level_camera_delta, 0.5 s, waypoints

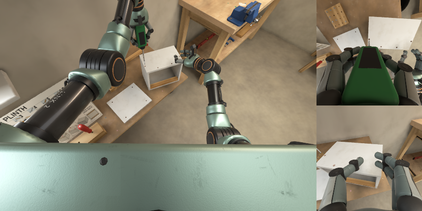R 121 563 581, -49 41 77, 84 0 54, 26, tips 0 -22 146, 12 20 146, -12 21 146. L -83 444 552, 1 100 0, 93 -1 35, 35, tips 0 26 145, 12 -26 146, -12 -26 146. Base. Camera 820, 0 91 42, 100 0 0

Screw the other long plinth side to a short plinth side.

R500500500500500500501t500500500i500500500m500500500 L499504501500500500485t500459476i500535485m500535485 B500500500
